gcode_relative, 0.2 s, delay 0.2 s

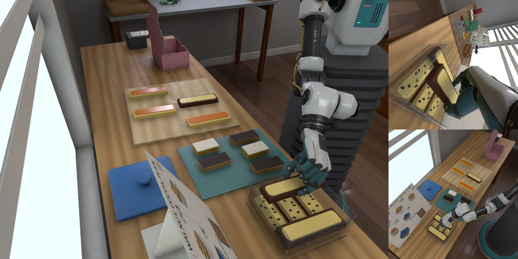R 645 -317 107, 25 -55 -80, 90 43 0, 29, tips 15 16 125, 15 75 126, 7 44 68, -10 41 60, -22 40 55. Base. Camera 1152 -527 647, -79 -8 -60, -9 100 -1

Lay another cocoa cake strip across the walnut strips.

G91 G1 X-0.7 Y0.2 Z-16.1 A0.0 B0.0 C0.0 S14.1
